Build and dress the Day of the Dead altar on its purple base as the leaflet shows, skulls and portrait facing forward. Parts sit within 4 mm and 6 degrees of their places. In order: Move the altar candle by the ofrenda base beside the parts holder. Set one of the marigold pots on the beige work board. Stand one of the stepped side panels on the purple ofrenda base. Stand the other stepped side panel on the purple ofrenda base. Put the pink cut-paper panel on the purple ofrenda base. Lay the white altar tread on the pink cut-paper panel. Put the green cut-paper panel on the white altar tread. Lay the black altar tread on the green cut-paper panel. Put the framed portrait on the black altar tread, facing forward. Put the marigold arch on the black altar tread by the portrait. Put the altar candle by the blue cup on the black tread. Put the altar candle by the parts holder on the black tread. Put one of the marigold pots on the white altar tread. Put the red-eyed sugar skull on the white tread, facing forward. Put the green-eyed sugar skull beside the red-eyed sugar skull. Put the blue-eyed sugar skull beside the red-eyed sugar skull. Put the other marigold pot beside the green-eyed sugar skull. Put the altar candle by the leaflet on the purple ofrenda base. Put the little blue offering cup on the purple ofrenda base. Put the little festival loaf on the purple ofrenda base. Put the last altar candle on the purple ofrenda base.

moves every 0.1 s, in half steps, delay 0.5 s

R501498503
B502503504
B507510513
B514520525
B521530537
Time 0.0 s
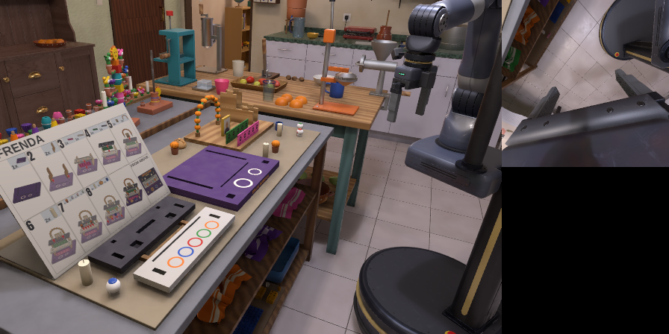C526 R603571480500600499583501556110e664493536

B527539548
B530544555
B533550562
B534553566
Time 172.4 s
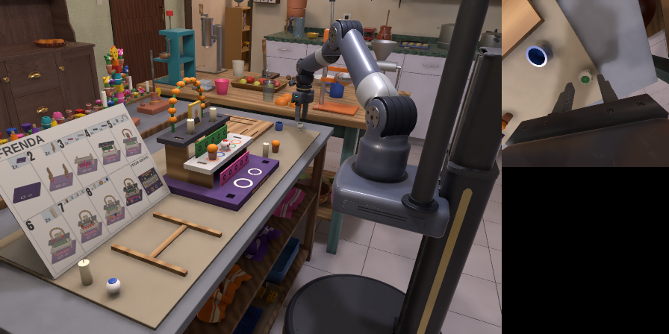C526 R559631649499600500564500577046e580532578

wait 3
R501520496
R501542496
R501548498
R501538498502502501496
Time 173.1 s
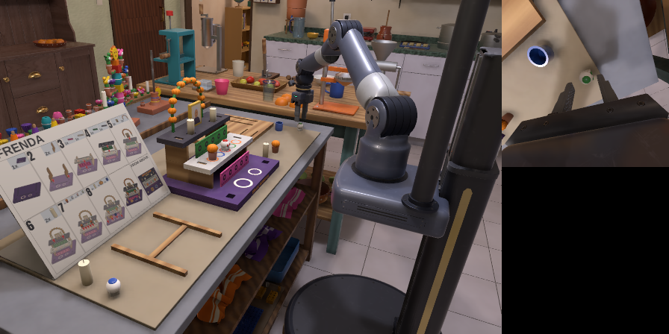C526 R558631649499600500564500577046e579532578

R501524498
R501512498500500500500
R501504498500500500497
hold
hold
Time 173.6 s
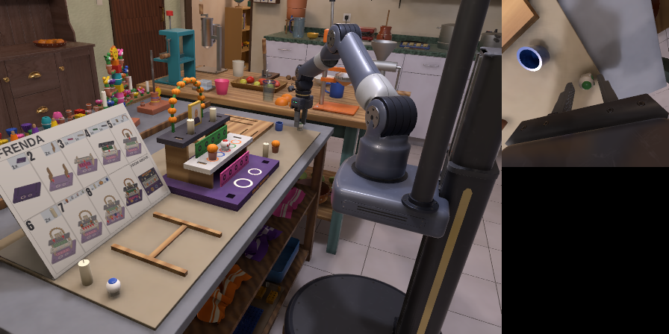C526 R558640649499600500565500576041e579536580

R500498500500500500496
hold
R501498498500500500496
hold
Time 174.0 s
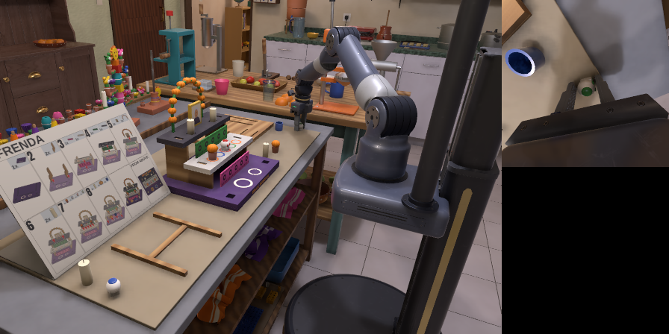C526 R558642649499600500565500576039e579537580

R499498497500500500496
hold
R501500498500500500496
R503498499500500500505
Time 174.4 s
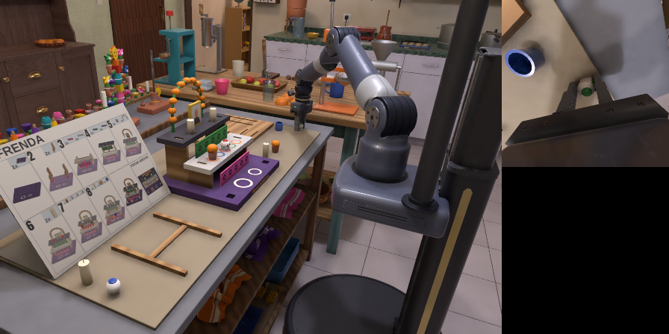C526 R558642649499600500565500576031e579537581

hold
hold
hold
R496488492500502500500
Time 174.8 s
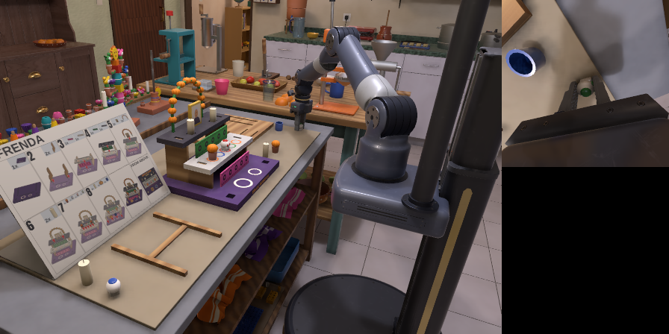C526 R558642649499600500565500576030e578537581

R489476483500506500500
R478468466500516500500
R468464448500524500500
R457460431500528500500
R449456419500532500500
R446458414500532500500
R444460414500528500500
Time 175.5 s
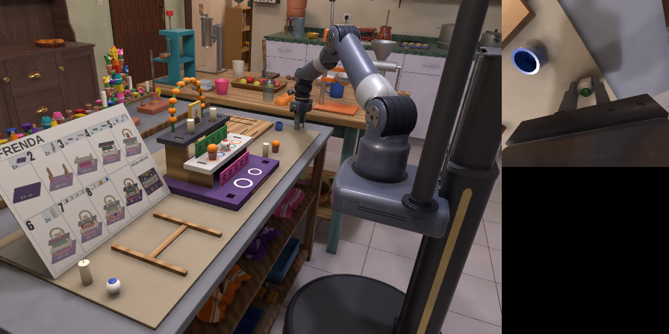C526 R557639646499600500568500574030e577533578

R445462412497526501500
R445466412497526501500
R444468414500526500500
R443468411500526500500
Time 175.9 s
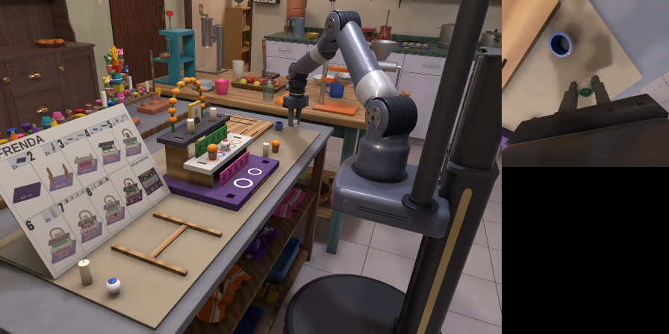C526 R547631631499600501582500557030e573520567

R444472409499524502500
R445474412497524501500
R443476411498524499500
R443478413500524500500
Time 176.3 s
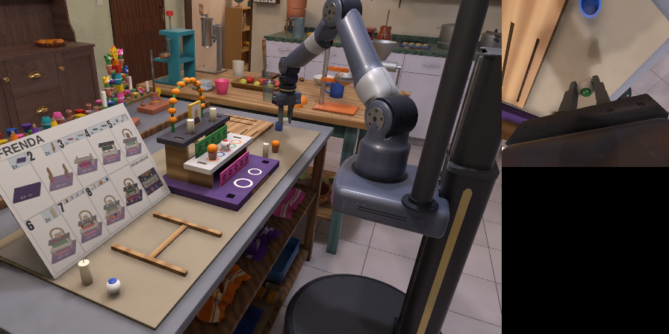C526 R535623612499600500592501539030e568510554

R443480411499526502500
R444480409499526502500
R443484411499526502500
R443486411497526501500
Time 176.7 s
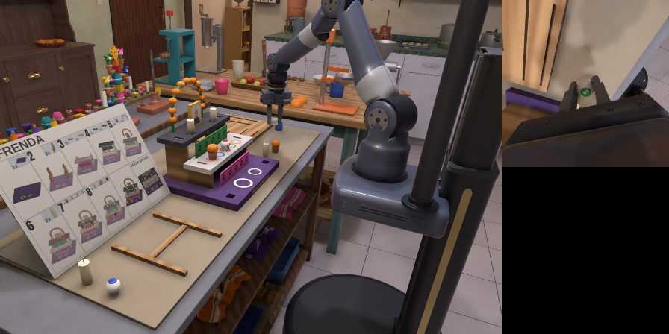C526 R522617592499600500598501520030e564503542

R441488410498528499500
R443490411500530500500
R444496409499532502500
R446498414499532502500
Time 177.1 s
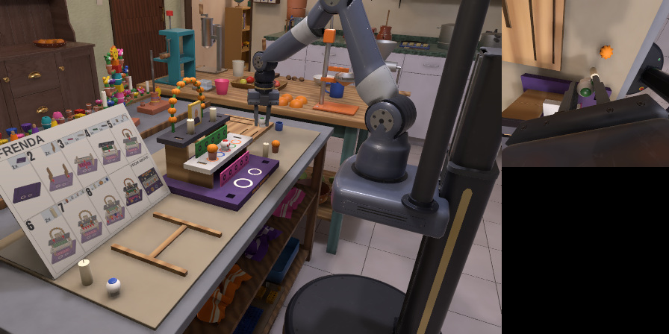C526 R508613570499600501600501499030e561500531

R452500427499530502500
R464502446499526502500
R479506465497520501500
R489508479498512499500
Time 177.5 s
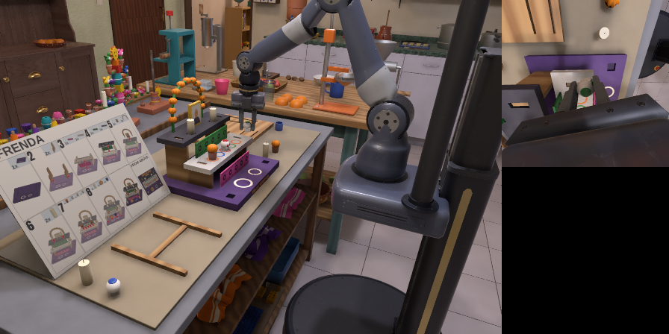C526 R496611552499600500598501480030e556500522

R495508490
R501506498
hold
hold
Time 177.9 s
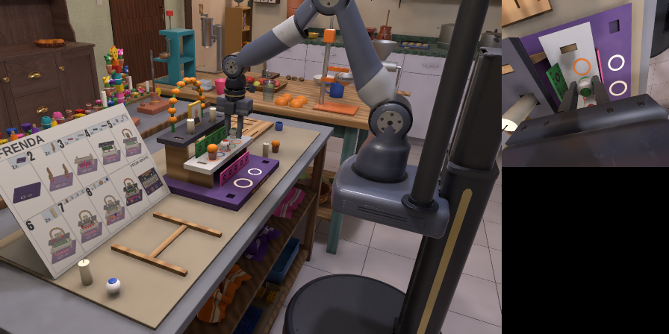C526 R487611537498600500591502459030e552501517

hold
hold
hold
R503500503
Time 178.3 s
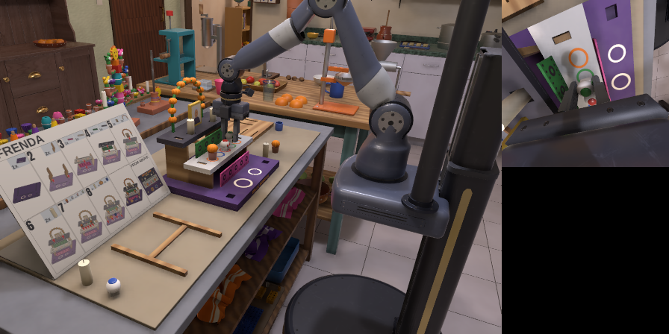C526 R486613535499600500590501456030e550502517

hold
hold
hold
hold
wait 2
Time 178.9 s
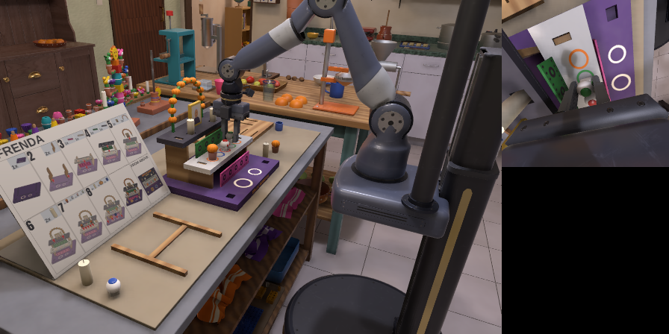C526 R486613536499600500590501456030e550502517

R502508501502500501500
R504516501504500501500
R504514501
R502508501
R502504501
R502502501500500500513
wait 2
